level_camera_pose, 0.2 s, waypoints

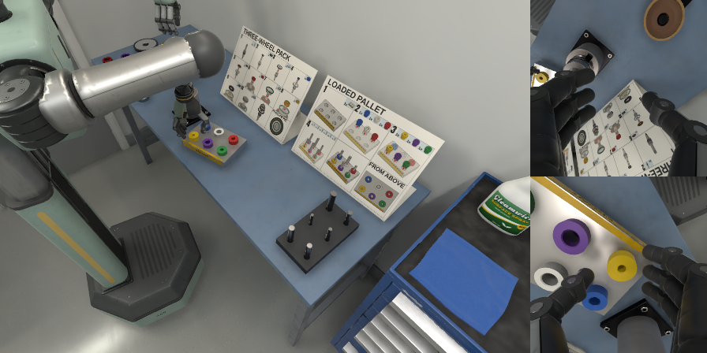R -267 791 845, 0 100 0, -100 0 -10, 52, tips 0 -36 145, 23 33 146, 0 33 146, -23 33 146. L -335 542 1131, 0 100 -1, 21 1 98, 50, tips 0 34 145, 23 -33 146, 0 -33 146, -23 -33 147. Base. Camera 1667, 0 78 62, 100 0 0
R433698461500600500400500490052t500500500i500500500m500500500r500500500 L416635533500600499521501598050t500500500i500500500m500500500r500500500 B500500500

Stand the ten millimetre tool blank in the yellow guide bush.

R438694455500600500400499490050t500502500i500501500 L416635533500600499521501598049i500501500
